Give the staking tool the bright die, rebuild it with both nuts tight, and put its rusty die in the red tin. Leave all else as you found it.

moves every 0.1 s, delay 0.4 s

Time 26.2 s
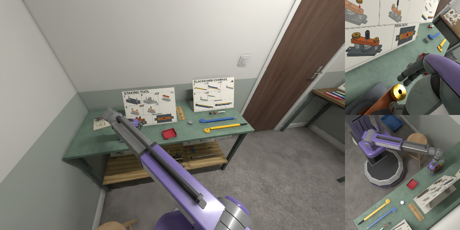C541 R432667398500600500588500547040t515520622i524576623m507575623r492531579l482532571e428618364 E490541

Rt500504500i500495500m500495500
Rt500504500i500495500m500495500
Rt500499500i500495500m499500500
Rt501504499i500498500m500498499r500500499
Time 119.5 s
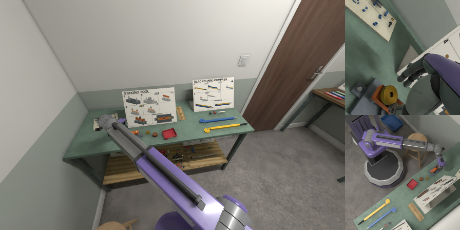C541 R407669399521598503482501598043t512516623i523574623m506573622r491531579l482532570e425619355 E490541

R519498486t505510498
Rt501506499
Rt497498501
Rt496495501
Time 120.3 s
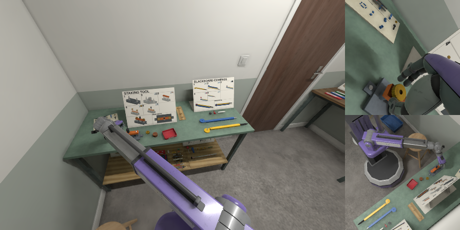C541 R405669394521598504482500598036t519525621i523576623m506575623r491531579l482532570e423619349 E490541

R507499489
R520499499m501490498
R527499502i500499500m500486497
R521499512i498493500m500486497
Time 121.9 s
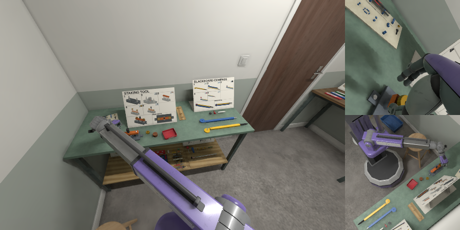C541 R400669393521598504482500598041t516520622i524575623m506576623r491531579l482532570e418619349 E490541

R505499532i496487500
R489499537i497488500m500499500
R480500519i499497500m500502501
R478499501i501501500m500503501
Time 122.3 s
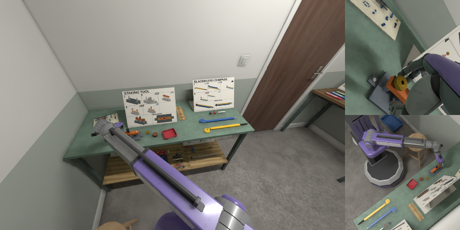C541 R409669389520598504482500598046t515520622i526586622m506577623r491531579l482532570e429619345 E490541

R475499496t506507499i501503500
R481498487t512510499
R495499468t513515498
R513499463
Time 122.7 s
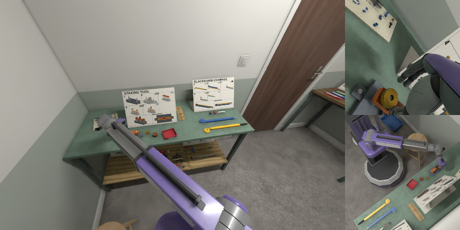C541 R406669399521598503482501598045t510514622i523573623m506574623r491531579l482532570e424619355 E490541

R522498479t499501500
R526499497t497498501
R528499502t497497501m498487498
R521499512i498493500m499487498
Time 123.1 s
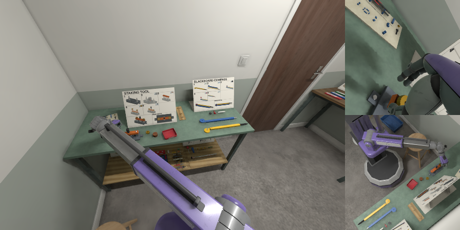C541 R401669390521598504482500598039t518521621i524576623m506576623r491531579l482532570e420619345 E490541

R505499532i497487500
R489500537i498488500m500500501
R480500520i500498500m500503501
R477499501i500501500
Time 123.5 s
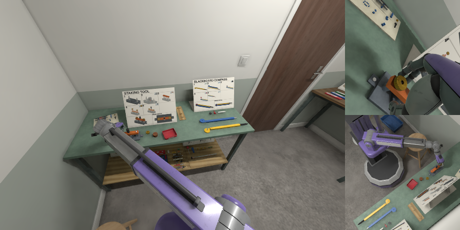C541 R409669389520598504482500598046t515520622i526586623m506576623r491531579l482532570e429619345 E490541

R475498496t506507500i500503500
R481498486t512510499i500502500
R496499467t513515498
R513499463t506510498
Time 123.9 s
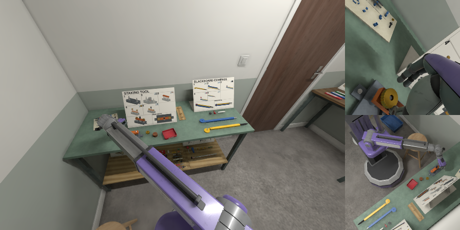C541 R405669399521598503482501598046t507513622i523573623m506575623r491531579l482532570e422620354 E490541

R522498480t500501500
R525499498t497498501
R528500502t497497501m498487498
R521499511i498493500m499487497
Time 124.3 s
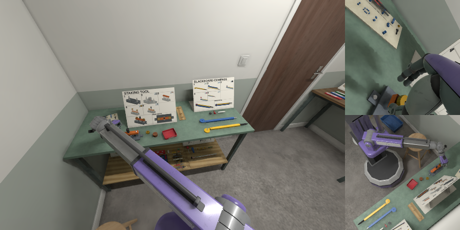C541 R400669393521598504482500598041t516520622i523575623m506576623r491531579l482532570e418619349 E490541

R506499532i497487500m500493498
R489499537i498488500m501500500
R480500520i500498500m500503501
R478499501500500503500i501502500m500503501
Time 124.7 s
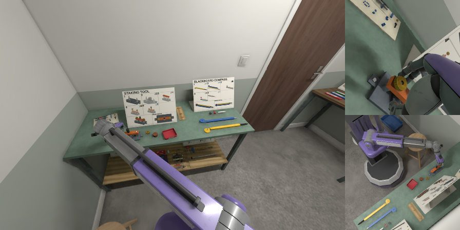C541 R408669389520598504482499598047t516520622i526586623m506579624r491531579l482532570e427619344 E490541

R476498496499500509500t506506499
R486497493498500514500t513509500
R506497487498501516500t520514499
R519498486497491513500t517517498
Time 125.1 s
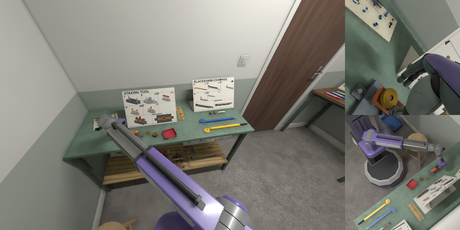C541 R405669399521598503482501598046t507513622i523573623m506575622r491531579l482532570e422620354 E490541

R517499490497472507500t507510497
R507498496499456503500t499501500
R502499499500450501500t495496501
R501498500500460501500t494494502
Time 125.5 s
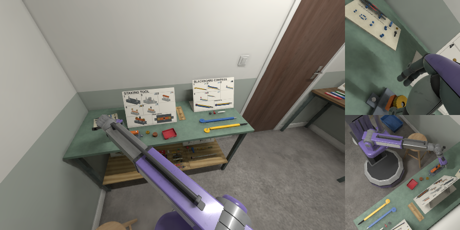C541 R401669396507600501482500598044t515517622i524575623m506575623r491531579l482532570e426619353 E490541

R501498501500478501500t496496501
R501498500
hold
hold
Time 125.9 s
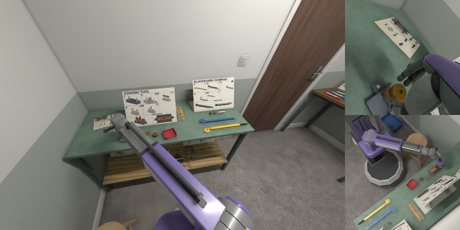C541 R405669393501600500431501572038t518522621i524575623m506575623r491531579l482532570e445619359 E490541

hold
hold
R501499499
hold
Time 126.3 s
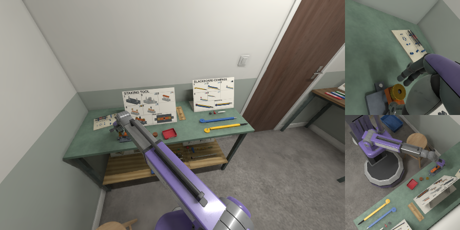C541 R405669394500600500423500564041t515520622i524575623m506575623r491531579l482532570e446619360 E490541

hold
R501499499
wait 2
Rt500502500i500499500m500499500
Rt500505500i500496500m500495500
Rt500505500
Rt500505500i500496500m500495500
Rt500504500i500496500m500495500
Rt500504500i500496500m500495500
Rt500504500i500496500m500495500
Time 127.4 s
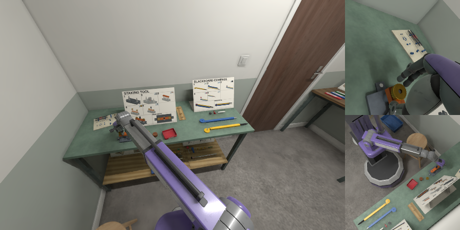C541 R405669393500600500423500564034t515524622i524572623m506572623r491531579l482532570e446619360 E490541

Rt500499500i500496500m500495500
Ri500496500m500501500
Rt500502499i500499500m500499499
Rt501517495i499493499m500492497r500500497l501500499
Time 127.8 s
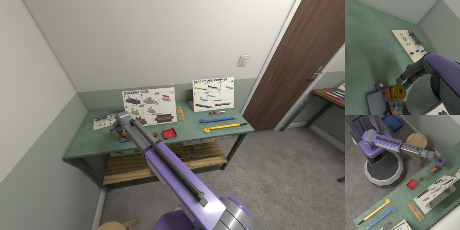C541 R405669393500600500423500564025t515527622i524568623m506567623r491531579l482532570e446619360 E490541

Rt503529489i498487496m499485494r500499496l501499496
R501499499500501500500t503529488i498486496m499485494r500499496l502499496
R501499499500506500500i497486496m499485494r500499496l502499496
R501499500500511500500r500499496l502500496
R501498500500514500500r500499496l501499496
R502498500500515500500t505529487i498485495m500484493r500499496l501499496
R502499500500515500500t507533485i498483495m500482492r500499496l500499496
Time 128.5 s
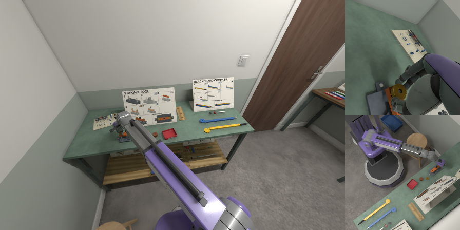C541 R405669393500600500424500565021t515529622i524565623m506565623r491530575l483531566e446619359 E490541

R502499500501514500500t509536482i497482494m500479490r500499496
R502499500501511500500t510537481i496481494m499478490r500499496l500500498
R502499500500508500500r500500496l501501498
R502499500500506500500t511538480r500500496
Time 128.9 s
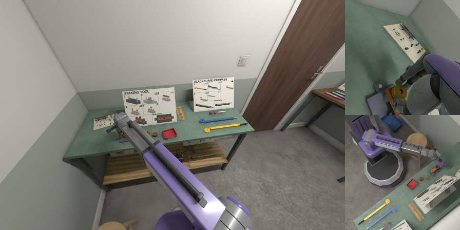C541 R405669393500600500437500578021t512529621i524564622m506565623r492529571l484530561e443619356 E490541

R502499500500506500500
R501499500500500500500t513538480m497477489r500500497
hold
hold
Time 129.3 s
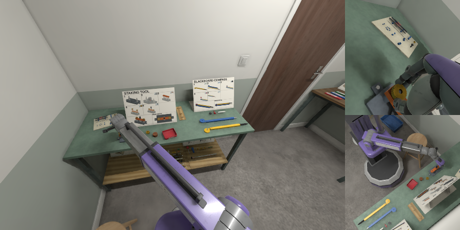C541 R405669393500600500448500585021t511529621i524565623m509566623r492528567l483530558e441619354 E490541

hold
hold
R500499499500506500500t512539479m494477488r500501497
R500499499500511500500
